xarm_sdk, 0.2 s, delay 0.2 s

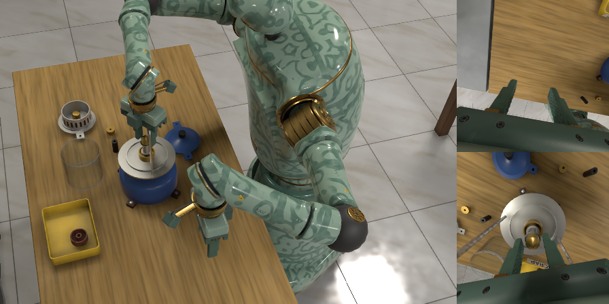R 487 53 189, 0 -1 -100, -62 78 0, 34. L 427 442 270, 0 -1 -100, 2 -100 1, 55. Base. Camera 636 1118 1361, -22 -62 -75, -96 28 5
right.set_servo_cartesian([486.5, 52.8, 189.1, -179.8, -0.4, -141.6])
right.set_gripper_position(261)
left.set_servo_cartesian([427.4, 442.3, 269.9, 179.4, 0.0, 1.4])
left.set_gripper_position(427)
base.move(0.0, 0.0, 0.0)

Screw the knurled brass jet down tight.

right.set_servo_cartesian([487.4, 52.3, 189.1, -180.3, -0.3, -98.0])
left.set_servo_cartesian([427.3, 442.1, 270.0, 179.4, 0.0, 1.4])
base.move(0.2, 0.2, 0.0)
